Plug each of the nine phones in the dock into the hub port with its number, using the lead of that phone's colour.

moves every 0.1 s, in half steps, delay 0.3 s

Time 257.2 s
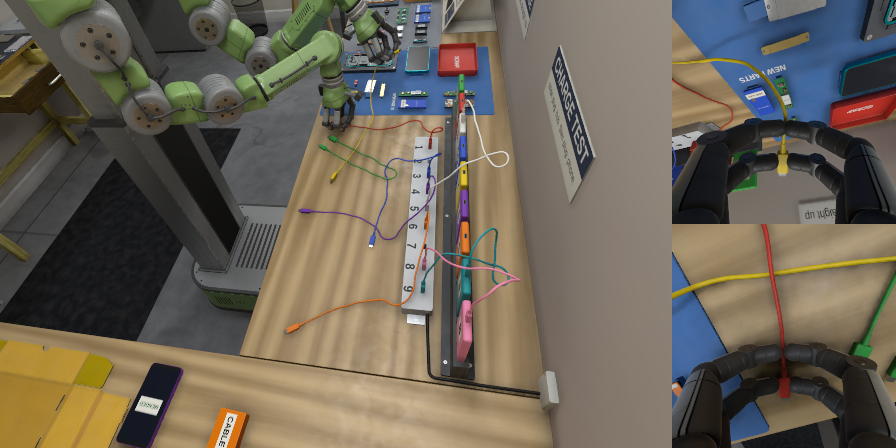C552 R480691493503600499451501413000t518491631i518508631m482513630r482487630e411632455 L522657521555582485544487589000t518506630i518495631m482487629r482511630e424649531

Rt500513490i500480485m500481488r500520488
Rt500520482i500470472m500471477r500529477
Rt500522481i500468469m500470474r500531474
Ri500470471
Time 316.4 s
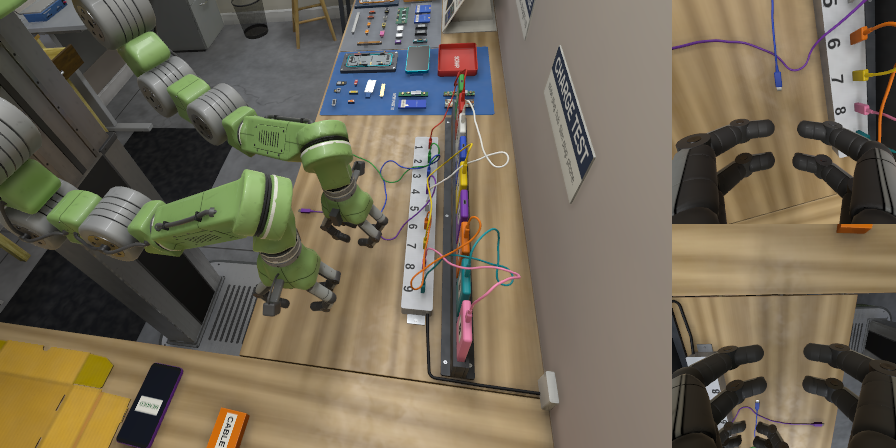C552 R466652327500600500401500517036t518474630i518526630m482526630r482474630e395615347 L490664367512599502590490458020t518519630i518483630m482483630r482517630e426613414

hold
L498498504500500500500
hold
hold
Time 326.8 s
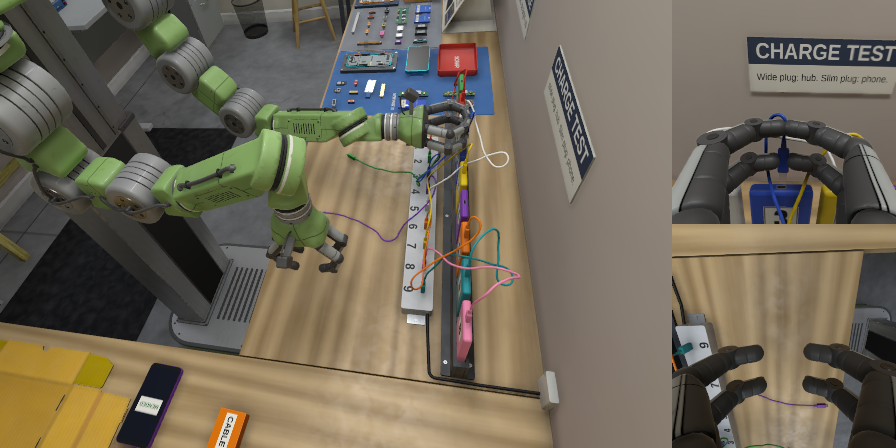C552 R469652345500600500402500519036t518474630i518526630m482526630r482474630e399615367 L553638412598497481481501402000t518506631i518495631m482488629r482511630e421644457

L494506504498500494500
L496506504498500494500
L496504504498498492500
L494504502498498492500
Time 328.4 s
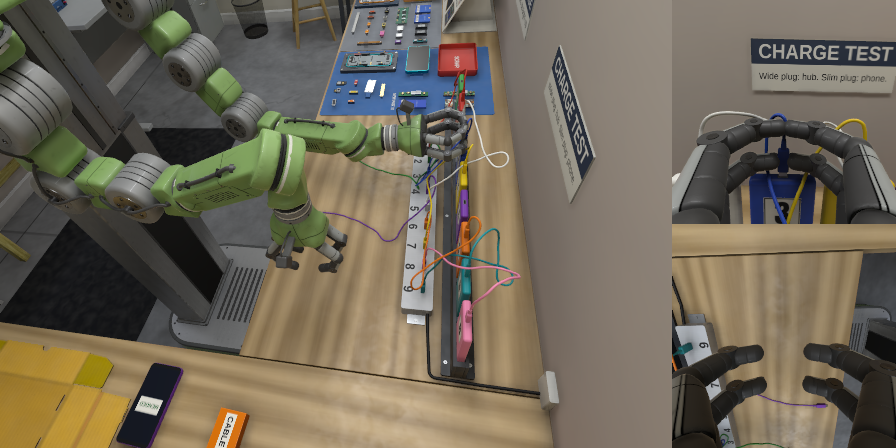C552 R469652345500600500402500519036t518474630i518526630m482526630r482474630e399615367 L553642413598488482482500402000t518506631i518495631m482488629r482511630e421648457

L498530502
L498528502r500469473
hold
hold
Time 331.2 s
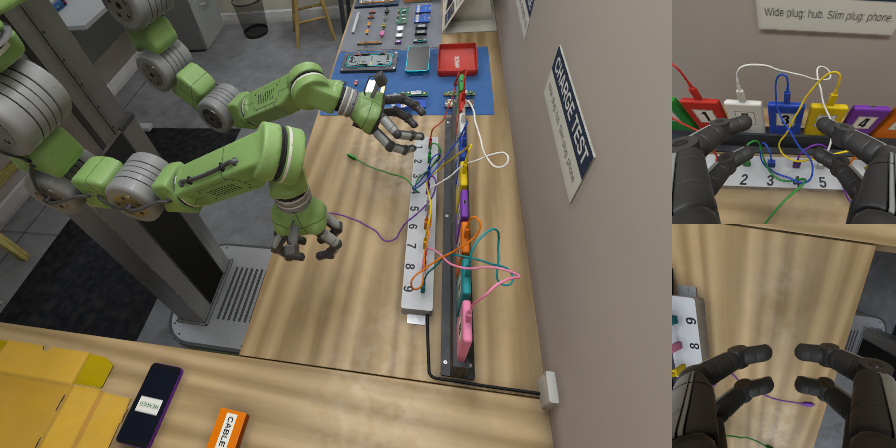C552 R468655355501600500400501499020t518482631i518518630m482518630r482482631e397617370 L525643419586548485484497401064t518540641i518460641m482460641r482540641e407642462

R488532597500424500500 L460506536470458543500i500503497m500503497r500497497
R488532597500424498500 L460508536470454543500t500497498i500503499m500502499r500497499
R486534595500426498500 L460508536472452541500t500501503i500504499m500505499r500496499
R488538593500430500500 L460506538476448541500t500498503i500516494m500516494r500484494
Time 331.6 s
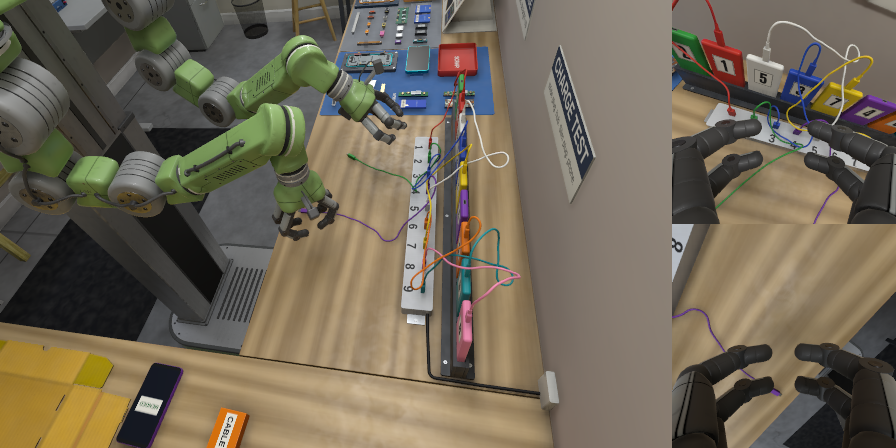C552 R465661375501600499414501450020t518482631i518518630m482518630r482482631e391622376 L516644426571569489507478403040t518528632i518472631m482472631r482528631e410638462

R488542593500436500500 L460508540478446541500t500499499i500501500m500501500r500499500
R490550583500446500500 L460508538480446541500
R491558566500458498500 L460510538484444541500i500492503
R494556542502472498500 L460510536486444539500i500496501
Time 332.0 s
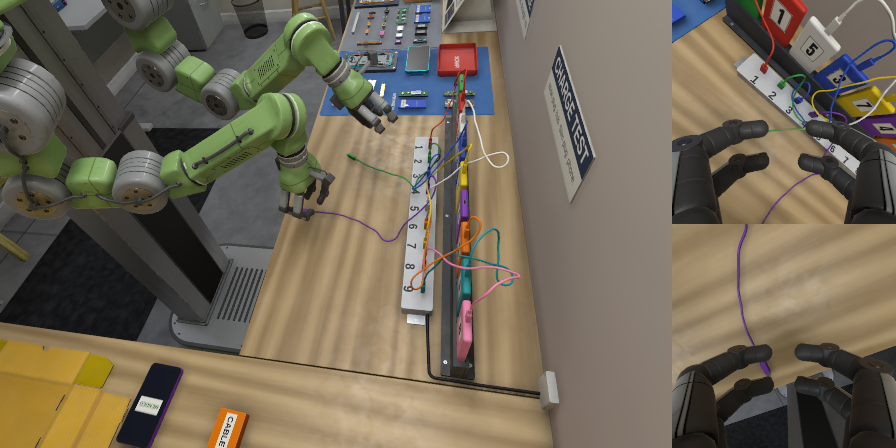C552 R463669395502600499451500413020t518482631i518518630m482518630r482482630e388625381 L507646433551586495547467418030t518527634i518481628m482481628r482519628e413633462

R497546518502484498500 L460510538490442538500
R498528504 L460508536494446536500r500501500
L461508534498452536500
L467508529499464530500
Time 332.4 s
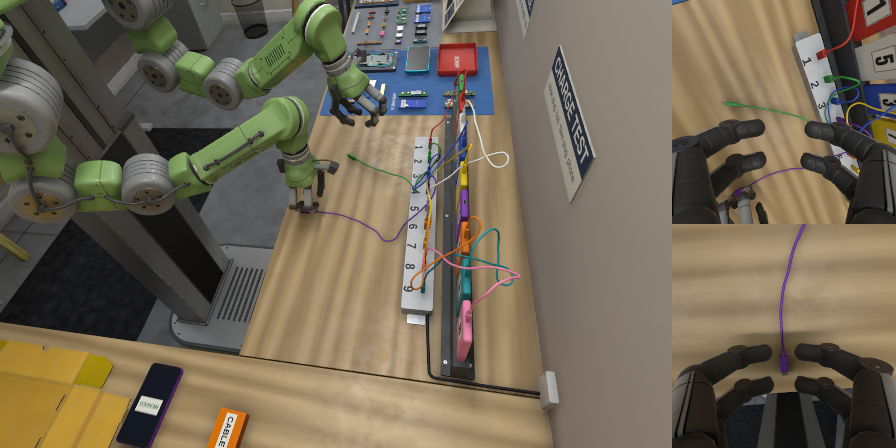C552 R461679407502600499477500403020t518482631i518518630m482518630r482482631e387630385 L499649440529596498579474444036t518526631i518474630m482475631r482525630e417627463

L475506523501474522500
R498500498500500500500e502502500 L487504513501486512500e498468504
L494500504
R498498500
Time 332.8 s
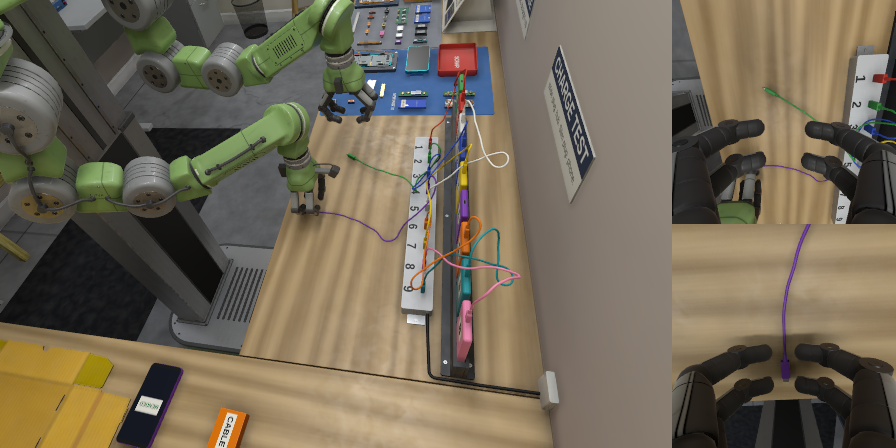C552 R461683408503600500479500402020t518482631i518518630m482518630r482482631e387632385 L490651447504600500597496477036t518527630i518474630m482474631r482526630e418619465

L498500500502500500500
hold
hold
hold
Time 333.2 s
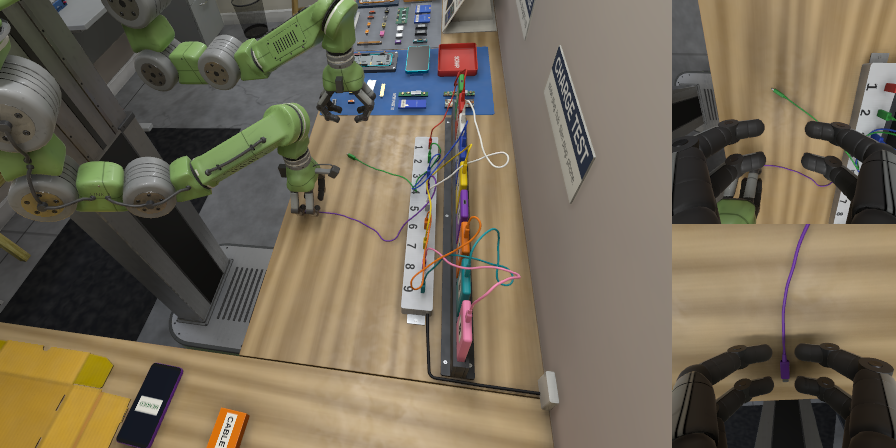C552 R461683407503600499479500402020t518482631i518518630m482518630r482482630e387632385 L489651448500600500598500481036t518527630i518474630m482474631r482526630e418615466

hold
L496500498
R498498498
hold
R498500498
hold
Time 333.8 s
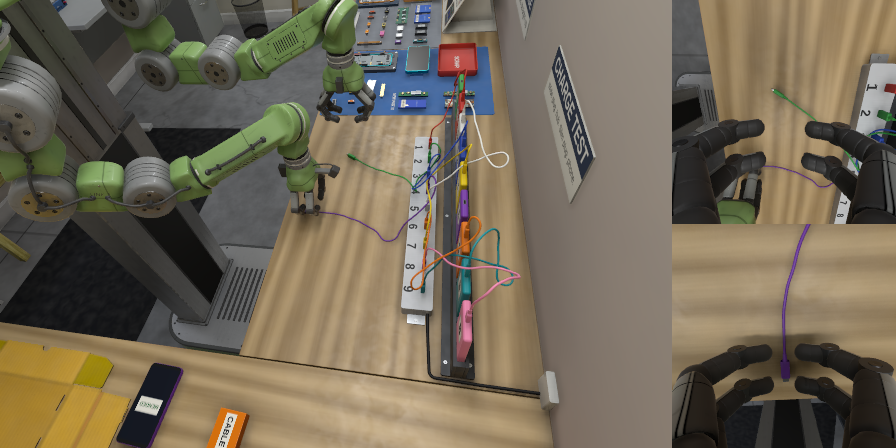C552 R461683408503600499479500402020t518482631i518518630m482518630r482482631e387632385 L488651448500600501598500481036t518527630i518474630m482474631r482526630e418614466

hold
R498506500500494500500
R496516500500488500500
R496526500500484500500
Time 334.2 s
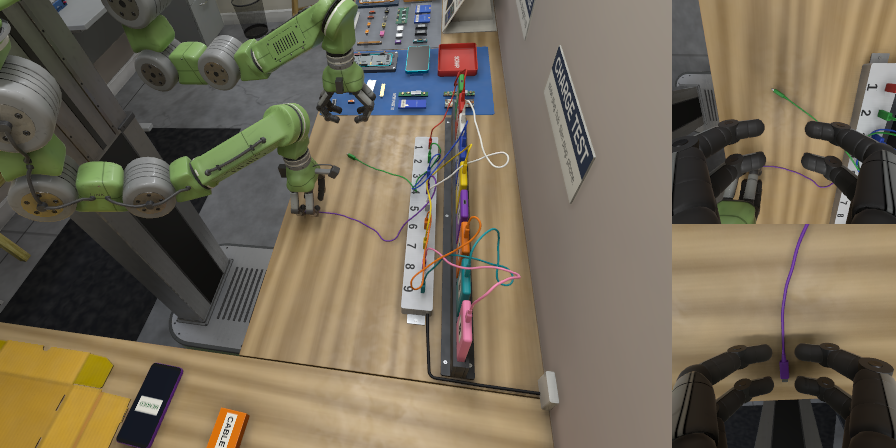C552 R461683407503600499479500402020t518482631i518518630m482518630r482482631e386632385 L488651448500600501598500481036t518527630i518474630m482474631r482526630e418615466

R498532502500484500500
R498530502500490500500
R498524500t500503499i500497500m500498500r500503500
R498514500t500505499i500495500m500495500r500505500
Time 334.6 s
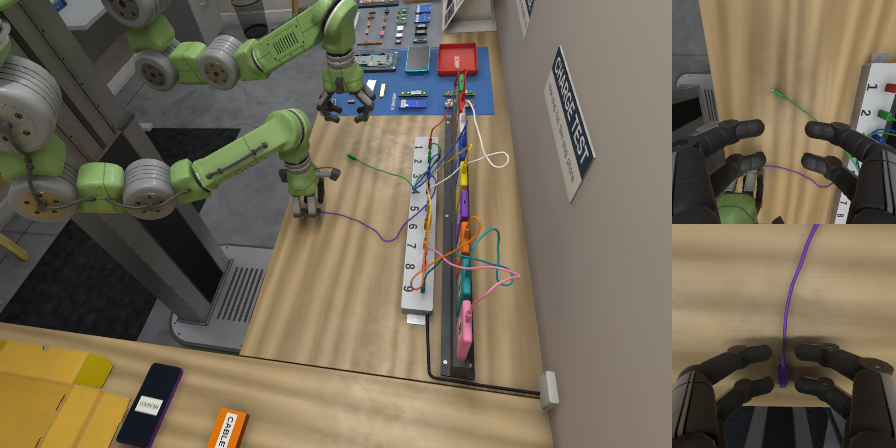C552 R461686407503600500486500401020t518482631i518518630m482518630r482482631e386633384 L488651448500600501598500481036t518527630i518474630m482474631r482526630e418615466

R498508498t500505500r500505500
Ri500495500m500496500r500504500
Rt500503500i500495500m500496501r500504501
Rt500503500i500495500m500496501r500504501
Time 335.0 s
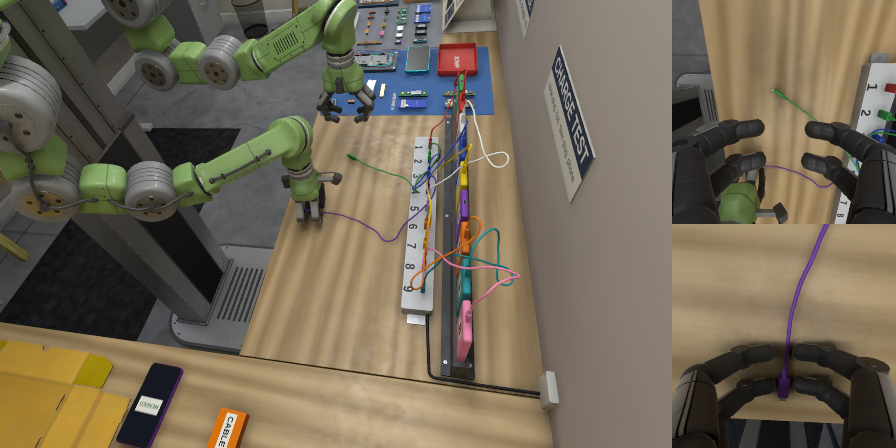C552 R461691408503600500491500400013t518486630i518515630m482515630r482485630e386635385 L488651448500600501598500481036t518527630i518474630m482474631r482526630e418615466

Rt500503500i500495500m500501501r500499501
Rt500504500i500495500
R496506498500500500500t500504500i500495500 L498498498
Rt500504500i500495500
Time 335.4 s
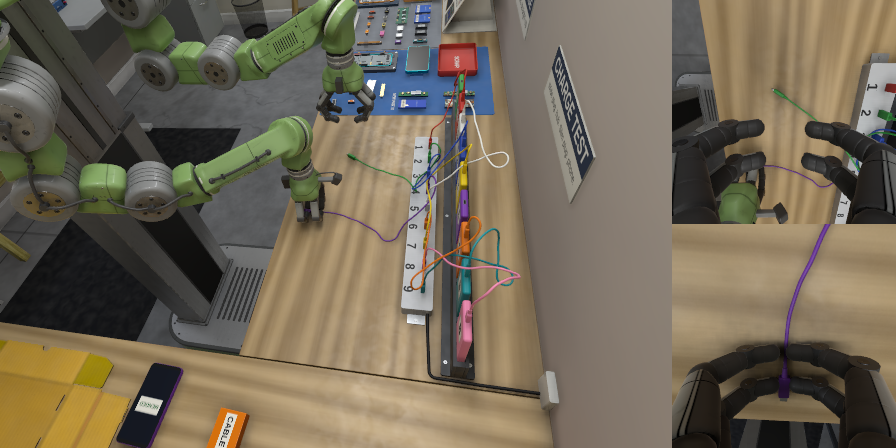C552 R461691408503600500491500400004t518489631i518509631m482512630r482487630e386635385 L488651448500600501598500481036t518527630i518474630m482474631r482526630e418615466

Rt500504500i500495500
Rt500502499i500499499
Rt500509493i500486490m500487493r500513493
Rt500517486i500475478m500475482r500525482
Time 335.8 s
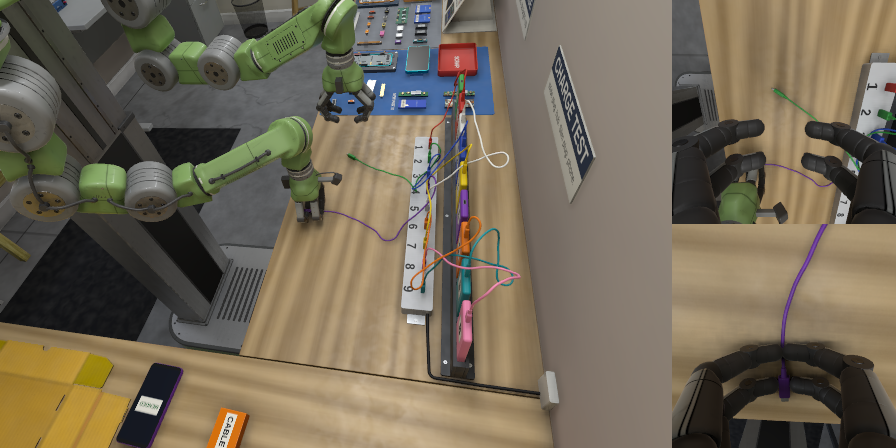C552 R461691408503600500491500400000t518492631i518506631m482513630r482486630e386635384 L488651448500600501598500481036t518527630i518474630m482474631r482526630e418614466

Rt500522480i500468468m500469473r500531473
Ri500468469m500470474r500531474
Rt501521482i500468470m500470475
R496500500r500531475
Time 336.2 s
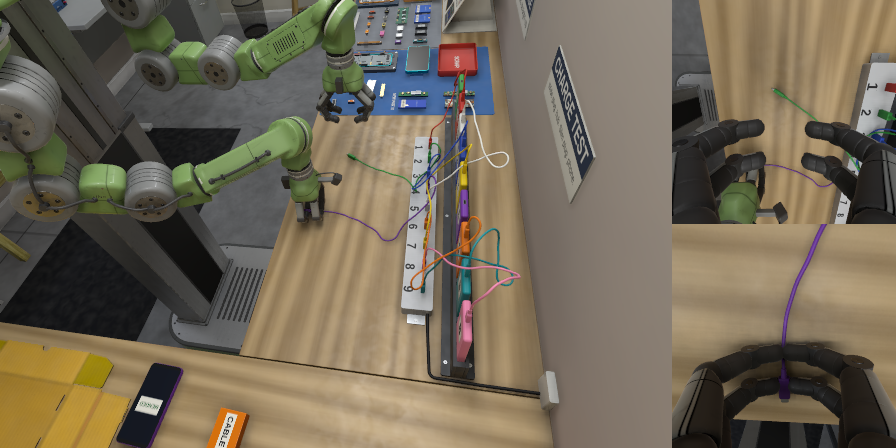C552 R461692408503600500491500400000t518493630i518506630m482511629r482488629e386635384 L488651448500600501598500481036t518527630i518474630m482474631r482526630e418615466

R498480498
R502456498500500498500
R516432491497500488500t499521482r500531474
R529420485497502480500
R543428478495504472500
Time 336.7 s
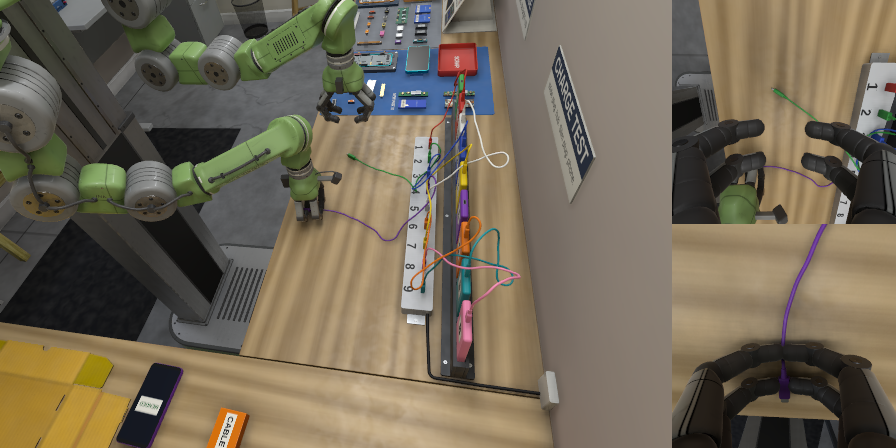C552 R461690408502600500491500400000t519494630i518505630m482512629r482488629e386634384 L488651448500600501598500481036t518527630i518474630m482474631r482526630e418615466

R553442474495504466500
R557452472494502464500
R557452472494504462500
R557452472494504462500
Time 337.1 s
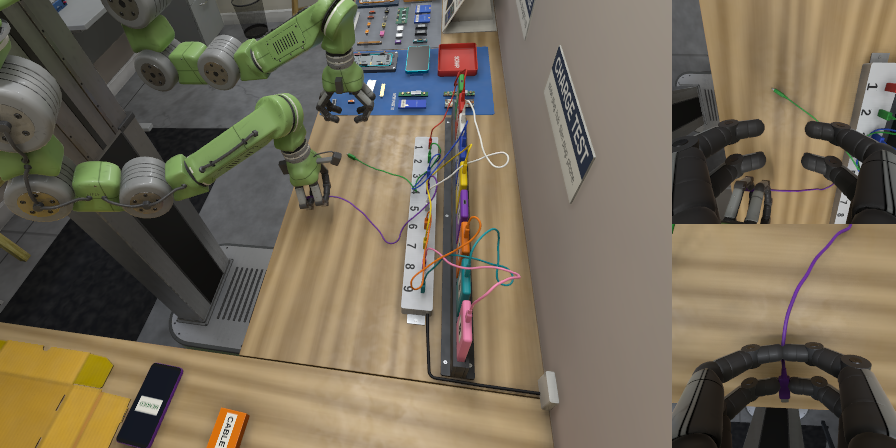C552 R469674404519598497489499401000t518494630i518505630m482512629r482488629e386631384 L488651448500600501598500481036t518527630i518474630m482474631r482526630e418614466

R555454472494504462500
R557452472494504462500
R557454472492504462500
R557454472492502462500m500469474
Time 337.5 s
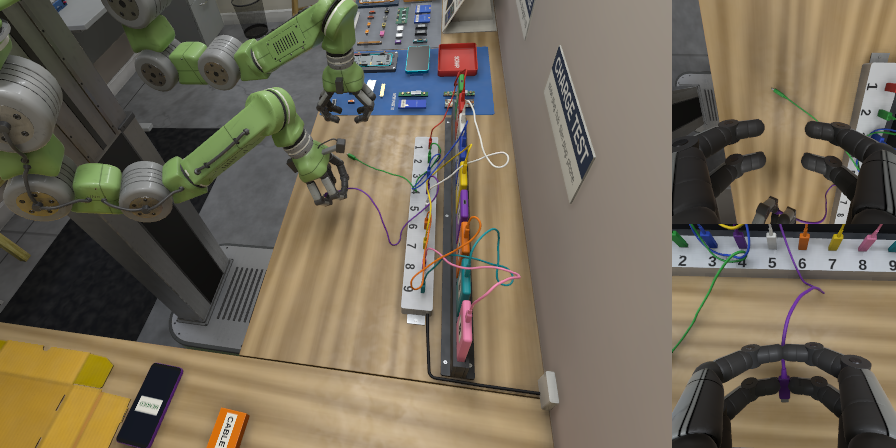C552 R482664398544590493487499401000t518494630i518505630m482512629r482488629e385633383 L488651448500600501598500481036t518527630i518474630m482474631r482526630e418614466

R557454474494502462500
R559452473494502462500
R561450469494504462500
R561450469494502462500
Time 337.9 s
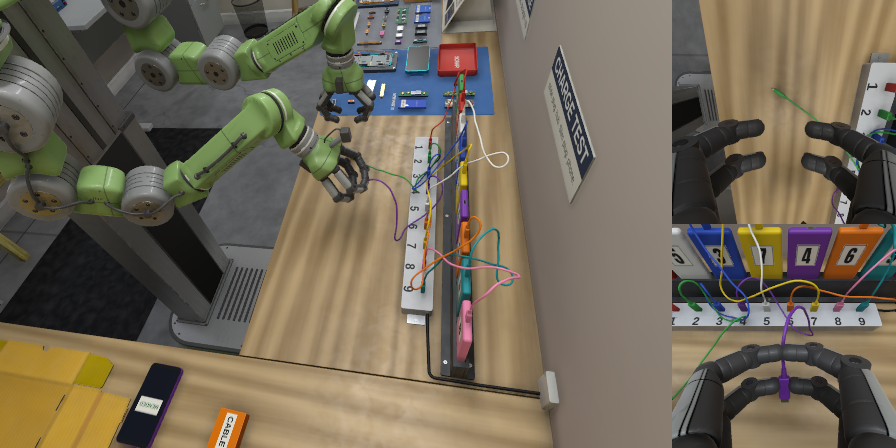C552 R496654392566574489484499401000t518494630i518505630m482512629r482488629e385636383 L488651448500600501598500481036t518527630i518474630m482474631r482526630e418614466

R563448469492502462500
R565448469492502462500
R567448469492500462500
R569446467492500460500
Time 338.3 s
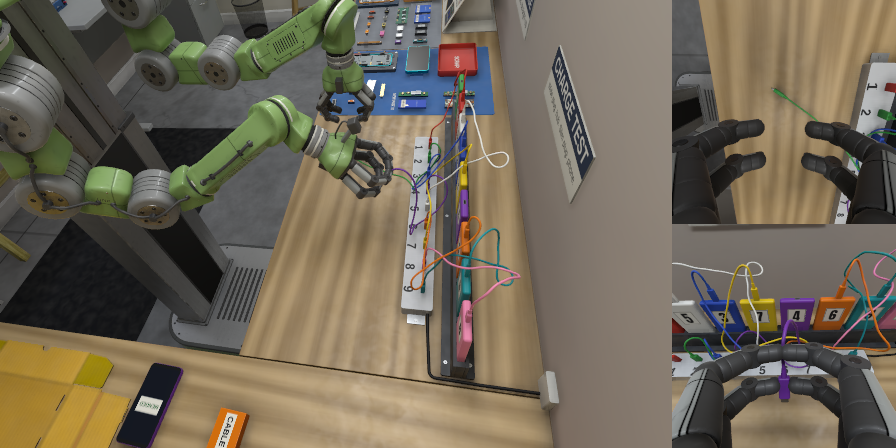C552 R508644387581557485482500402000t518494630i518505630m482511629r482488630e387638382 L488651448500600501598500481036t518527630i518474630m482474631r482526630e418614466

R571448467492500460500
R573460465492500462500
R573480467492500464500t500522481
R567520471495500468500
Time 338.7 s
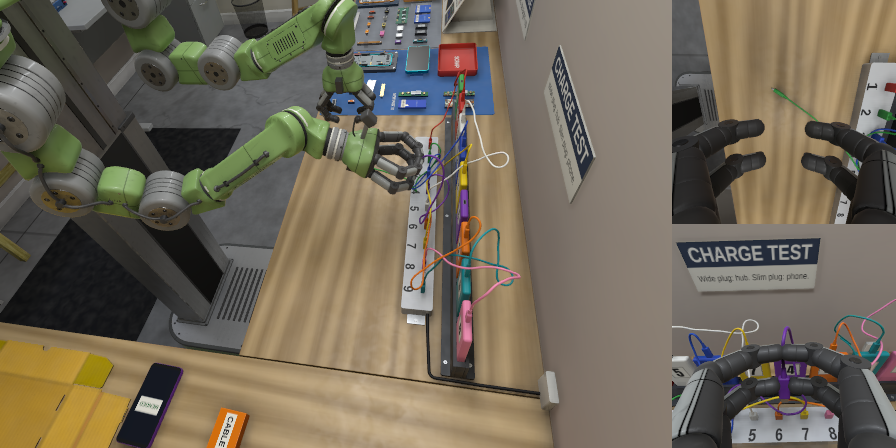C552 R523633380593532482481500402000t518494630i518505630m482511629r482488630e393639381 L488651448500600501598500481036t518527630i518474630m482474631r482526630e418614466

R559552479495500472500
R540562488495500482500
R522550497498498490500
R508528500
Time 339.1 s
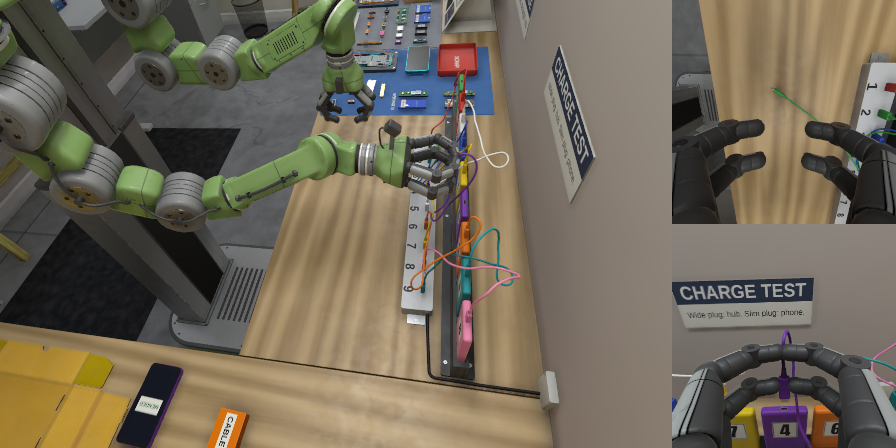C552 R540630373598505481481500402000t519494631i518505630m482511629r482488630e402640380 L488651448500600501598500481036t518527630i518474630m482474631r482526630e418615466

R500508500500500498500
hold
hold
hold
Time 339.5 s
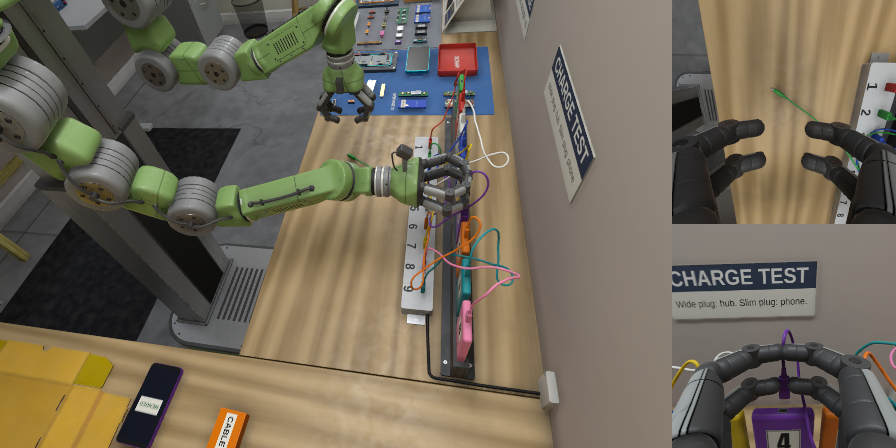C552 R545638372598498482482500402000t519494631i518505630m482511629r482488630e406644380 L489651448500600501598500481036t518527630i518474630m482474631r482526630e418614466

R496506502500500498500
R492512506500500496500
R494510504
R498506500
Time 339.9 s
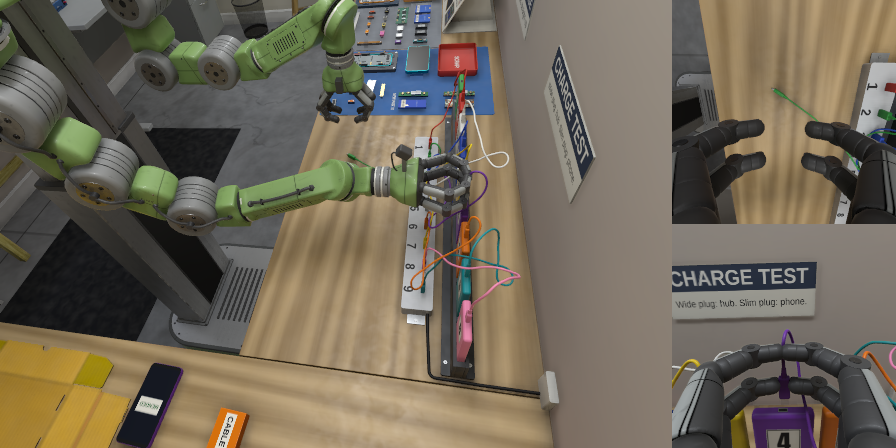C552 R545638372598497481481500402000t519494631i518505630m482511629r482488630e406644380 L488651448500600501598500481036t518527630i518474630m482474631r482526630e418614466

R502504498
R502504500
R502504500
R500506500
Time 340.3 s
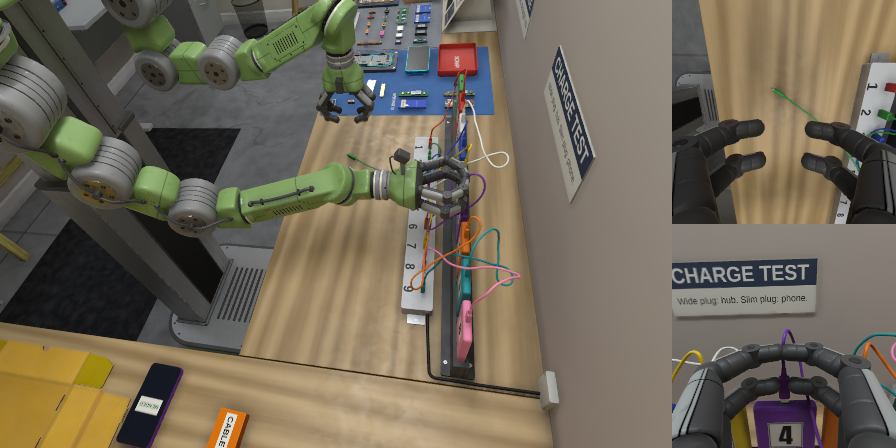C552 R545640373598496481481500402000t519494631i518505630m482511629r482488630e406645380 L488651448500600501598500481036t518527630i518474630m482474631r482526630e418614466

R498508500
R496514500
R496520500
R496526500
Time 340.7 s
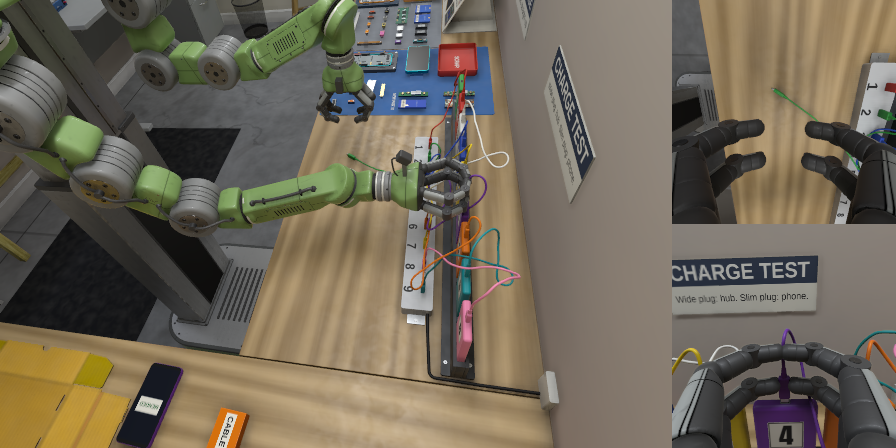C552 R546641373598495481481500402000t519494631i518505630m482511629r482488630e407645380 L488651448500600501598500481036t518527630i518474630m482474631r482526630e418614466

R498530498
R498530498
R496526498
hold
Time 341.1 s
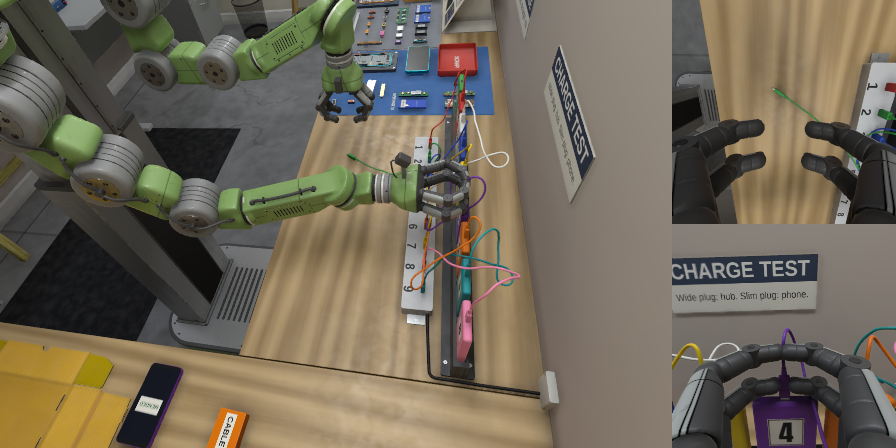C552 R545643373598495482482500402000t519494631i518505630m482512630r482488630e407646380 L488651448500600501598500481036t518527630i518474630m482474631r482526630e418614466

hold
hold
R496516498m500469474 L507500524
R496508500t500514487i500477480m500476483r500524483 L514500549
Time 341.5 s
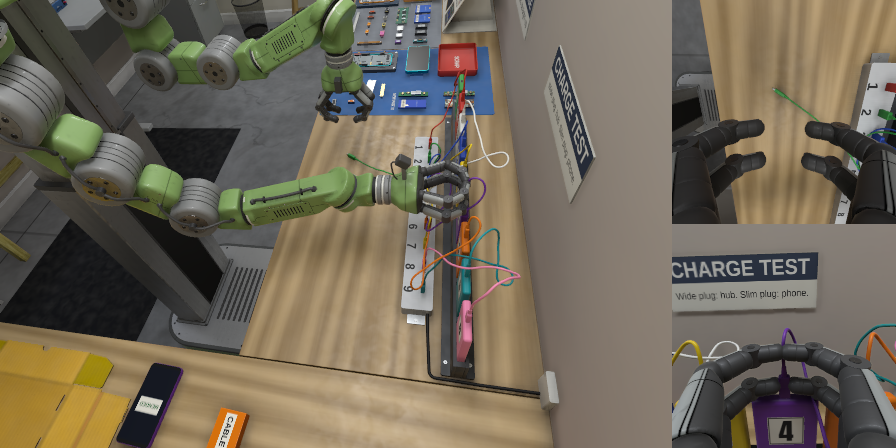C552 R546643373598494482482500402000t519494631i518505630m482512630r482488630e407646380 L488651448500600501598500481036t518527630i518474630m482474631r482526630e418615466

R496504500t500499496i500498494m500494495r500506495 L519500573
R496500500t500497499i500504499m500498500r500502500 L522500585
R494498500t500491500i500512501m500505501r500495501 L517498575
R492496500t500484502i500519502m500512502r500488502 L512498556
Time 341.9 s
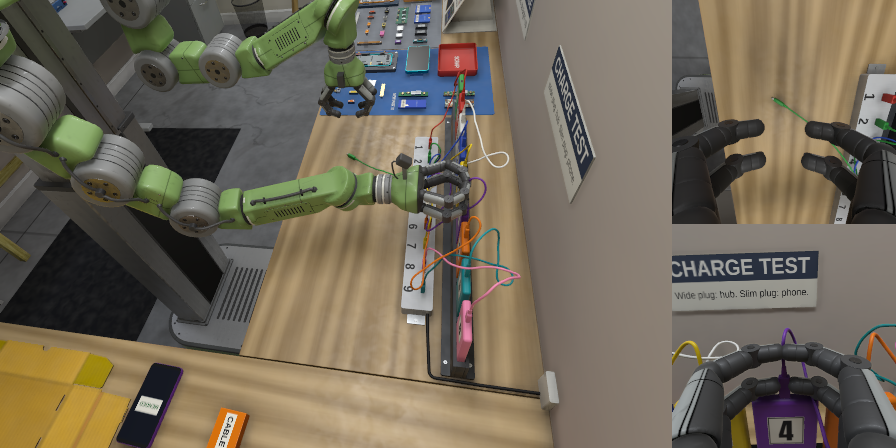C552 R546643373598495482482500402000t519494631i518505630m482512630r482488630e407646380 L489651453500600501598500481036t518527630i518474630m482474631r482526630e418614467

R480492501t500482501i500520501m500519500r500481500 L505498530
R466488503t500483502i500518502m500519502r500482502
R452488508500500502500t500486507i500517509m500517509r500483509
R446486508500500506500t500488510i500513510m500511510r500488510
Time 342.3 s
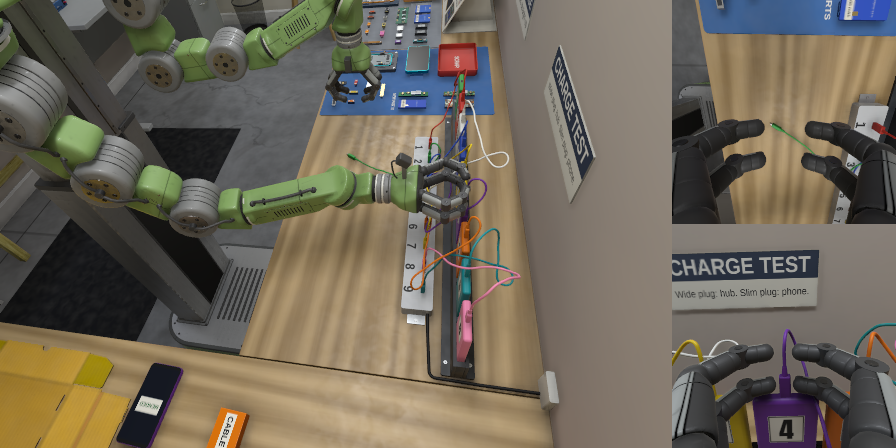C552 R545643373598496481481500402023t519480631i518519631m482519631r482481631e406646380 L494651469500600500598500481036t518527630i518474630m482474631r482526630e420613472

R446488506503502516500
R450492506505502526500i500502503
R456496508507500532500r500500501
R460498510508500536500
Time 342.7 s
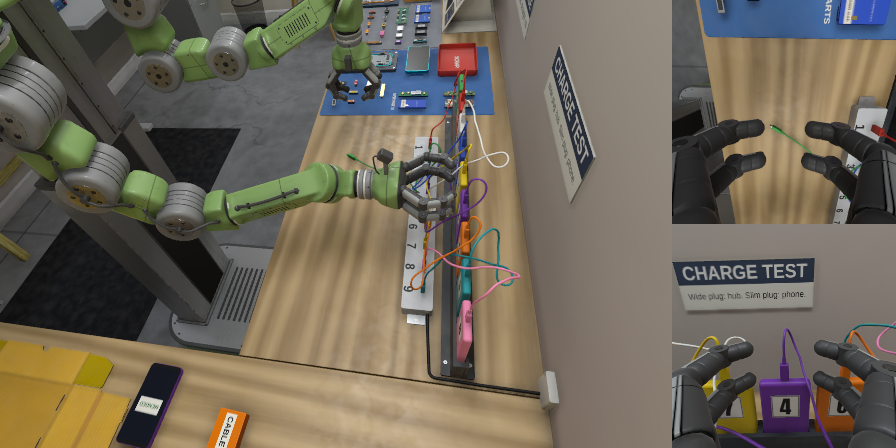C552 R535641374598500481481500402062t519461639i518539640m482540640r482460640e398648380 L494651470500600501598500481036t518527630i518474630m482474631r482526630e420613473

R460498510508500538500
R460500510508500538500
R458504510510502536500
R456506510512506536500
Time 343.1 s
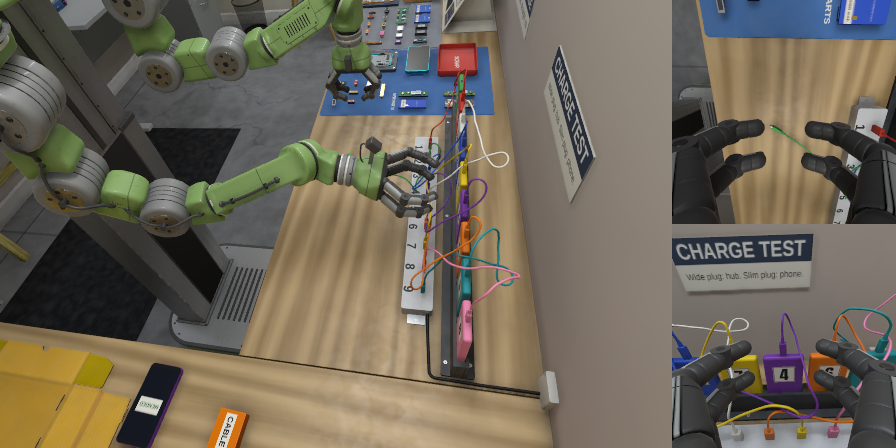C552 R526641376595524481481500402064t519460641i518540641m482540641r482460641e392644380 L494651470500600501598500481036t518527630i518474630m482474631r482526630e421613473

R456510512514508535500
R457512514513510533500t500502497i500497496m500497496r500503496
R457516516513514531500t500507493i500492489m500491489r500509489
R455520516515516531500t500512490i500488490m500488490r500512490
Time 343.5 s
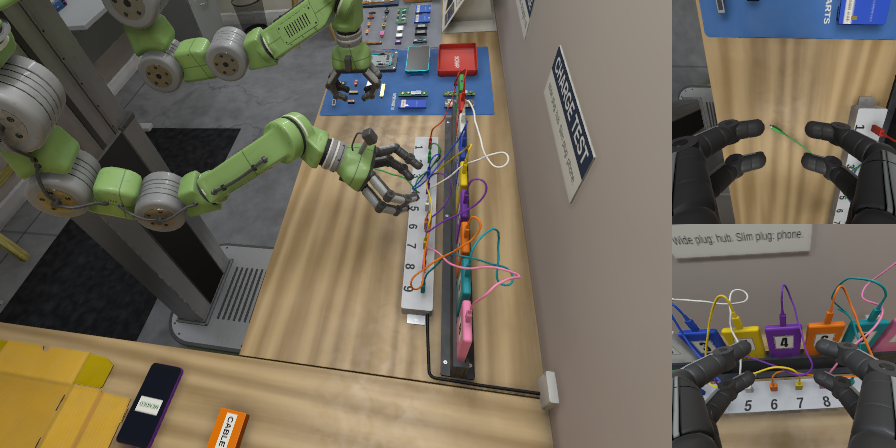C552 R517643378586549482478502402064t519460641i518540641m482540641r482460641e391639381 L494651470500600501598500481036t518527630i518474630m482474631r482526630e421613473

R455520516515516531500i500489494m500489494r500511494
R455520516515516531500i500490498m500490498r500510498
R457522516515516531500t500503499i500495500m500495500r500505500
R457522516515516531500t500503500i500495500m500495500r500505500
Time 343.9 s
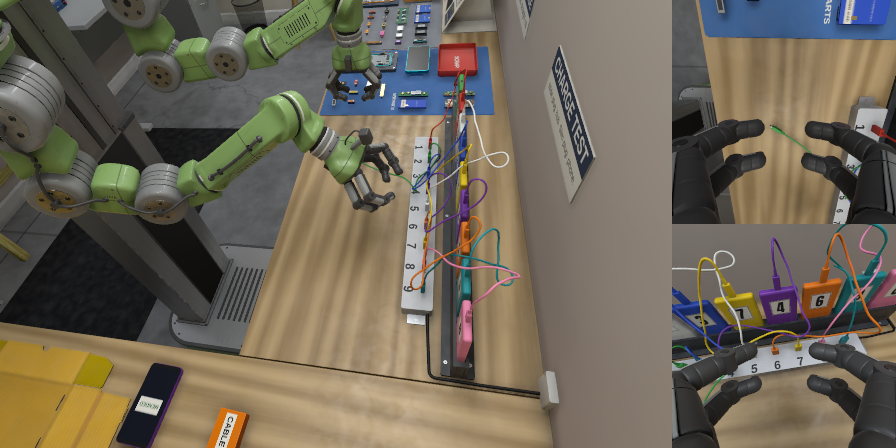C552 R508648382570568481468506405044t519470633i518530631m482529631r482470631e393635382 L494651470500600501598500481036t518527630i518474630m482474631r482526630e421613473

R457520516515516531500t500506500i500495500m500495500r500505500
R457522516515516531500
R455522516515516531500t500504500
R455522516515516531500t500503500
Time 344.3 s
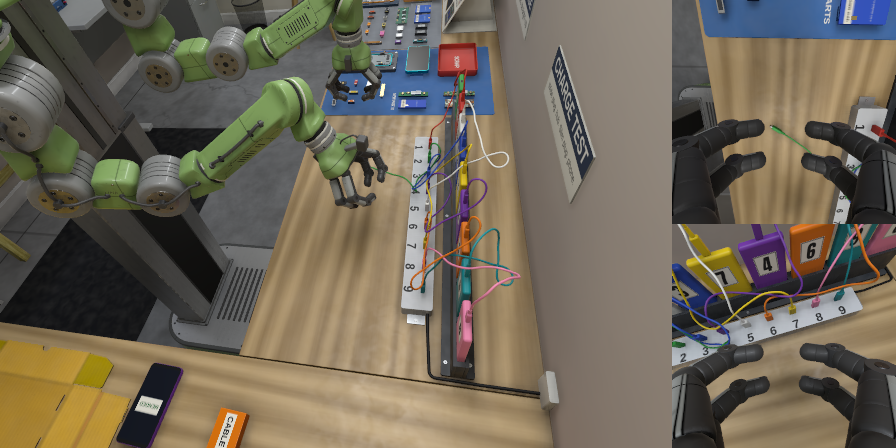C552 R499652385554582482458508410033t519474631i518523631m482523631r482477631e396631383 L494651470500600501598500481036t518527630i518474630m482474631r482526630e421613473

R457522514515516531500t500499500
R457522514515516531500t500503498i500493497m500493497r500507497
R459520514515516529500t500502500i500499500m500500501r500501500
R461520514515514527500i500501501m500501501r500499501
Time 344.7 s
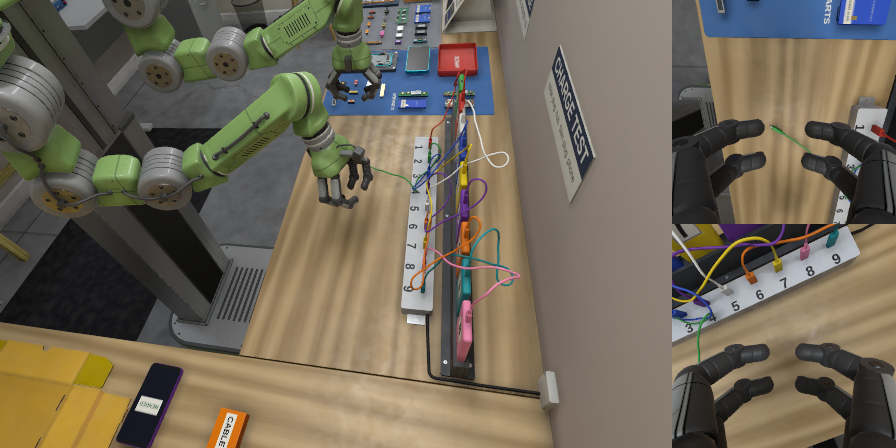C552 R488658389529595487445506417023t519480631i518519631m482518630r482481631e399626384 L494651470500600501598500481036t518527630i518474630m482474631r482526630e421613473

R466516511513512521500
R476510507509508516500
R486504503504504510500i500501500m500501500r500499500
R494500500
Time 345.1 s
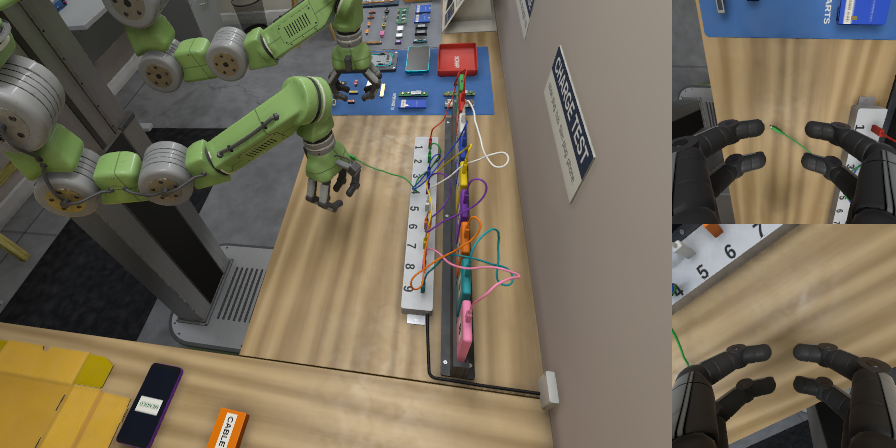C552 R479663392508600496435502424020t519481631i518517630m482517631r482483631e401623383 L494651470500600501598500481036t518527630i518474630m482474631r482526630e421613473

hold
hold
B500503500
B500511500
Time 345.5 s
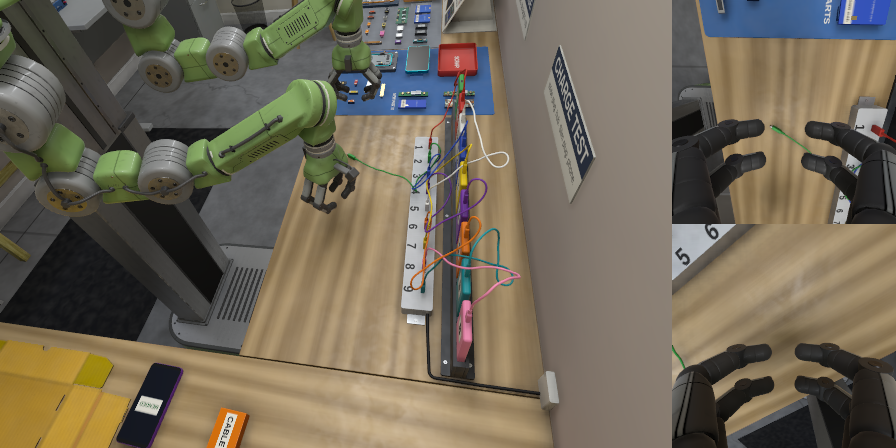C552 R477664393502600498433500426021t519481631i518518631m482518631r482482631e402621383 L494651470500600501598500481036t518527630i518474630m482474631r482526630e420613473

B499522500
B499534500
B499544500
B498551500
B498556500
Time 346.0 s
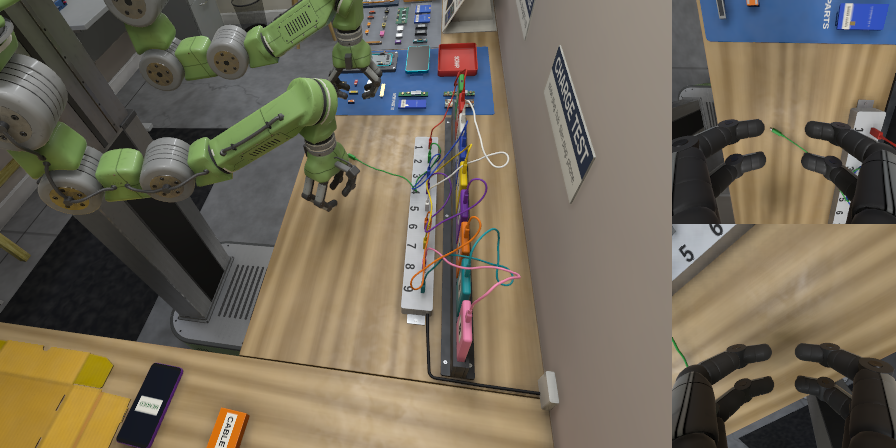C552 R478664396502600499433501426021t519481631i518518631m482518631r482482631e403621387 L494651473500600501598500481036t518527630i518474630m482474631r482526630e421613477

B498559500
B499560500
B498557500
L498498498 B499553500
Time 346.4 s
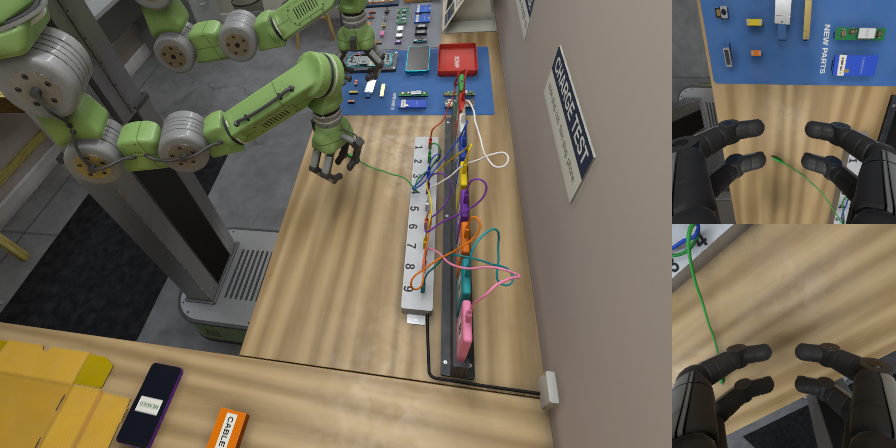C552 R481664418502600498433500426021t519481631i518518631m482518631r482482631e406621408 L498652495500600501598500481036t518527630i518474630m482474631r482526630e424613498

B499546500
B499537500
B499526499
B499515500
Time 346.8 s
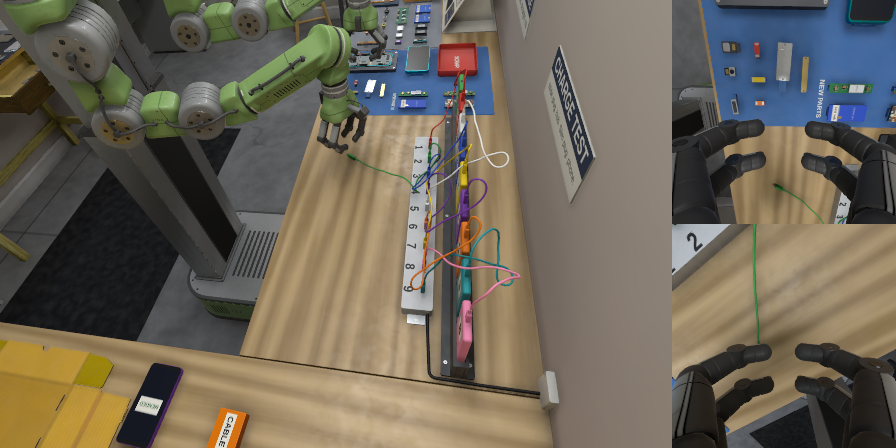C552 R485664442502600498433500426021t519481631i518518631m482518631r482482631e410621432 L502652519500600500598500481036t518527630i518474630m482474631r482526630e428613522

hold
hold
hold
hold
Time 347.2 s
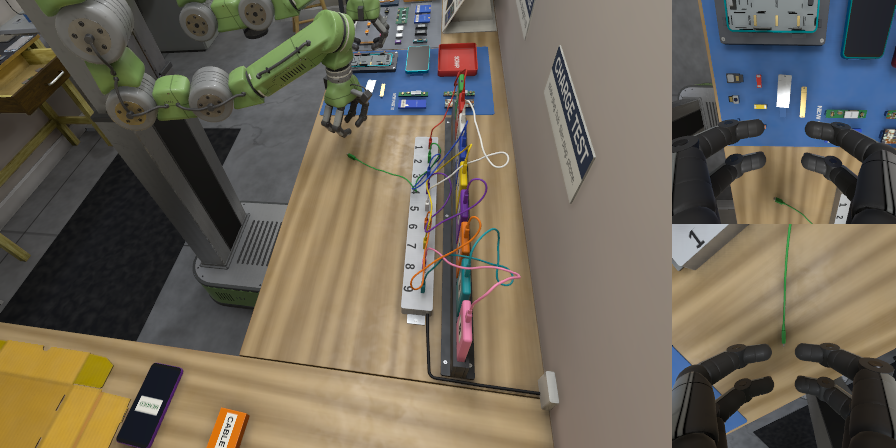C552 R487664454502600498433500426021t519481631i518518631m482518631r482482631e412621444 L504651531500600500598500481036t518527630i518474630m482474631r482526630e430613533

hold
R502520500
R506544494
R509566488
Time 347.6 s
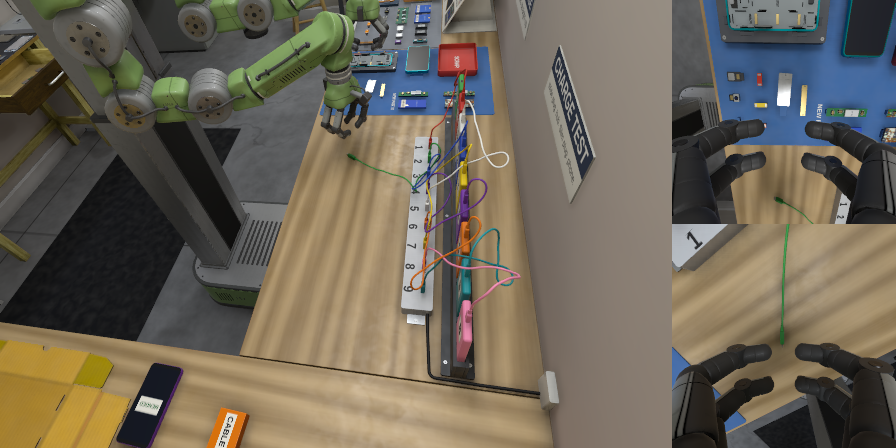C552 R487664453502600499433500426021t519481631i518518631m482518631r482482631e412621444 L503651530500600501598500481036t518527630i518474630m482474631r482526630e430613533

R513574483 L498498496
R511566485
R508548492
R502524496
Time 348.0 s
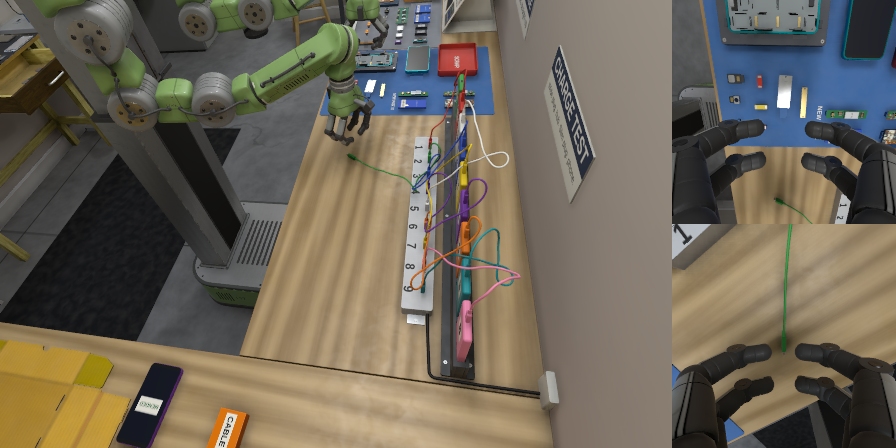C552 R488672453502600498433500426021t519481631i518518631m482518631r482482631e412626444 L503651531500600501598500481036t518527630i518474630m482474631r482526630e430613534

hold
R498498500
hold
hold
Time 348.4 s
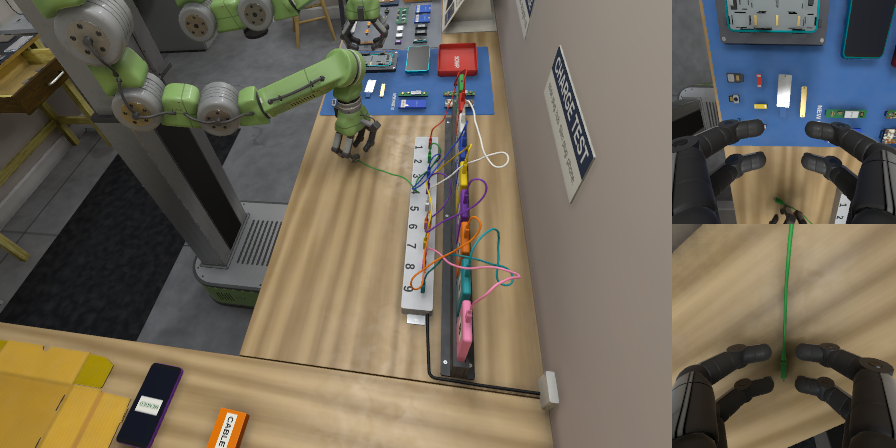C552 R491683450501600498433500426021t519481631i518518631m482518631r482482631e413630443 L504651530500600501598500481036t518527630i518474630m482474631r482526630e430613534

hold
R498500498 L498498498
R498500496 L498498496
hold
hold
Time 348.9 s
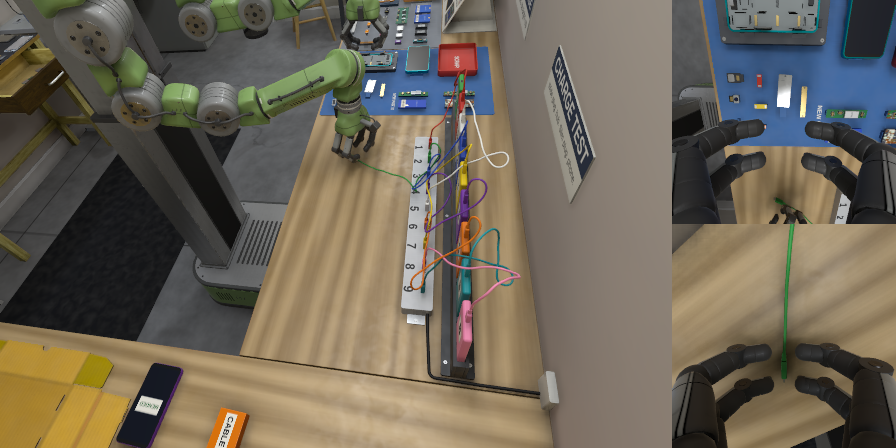C552 R491683450502600498433500426021t519481631i518518631m482518631r482482631e413630443 L503651530500600501598500481036t518527630i518474630m482474631r482526630e430613534

hold
R483506515
R467514529502502502500
R456524540502502504500
R456528540502502504500
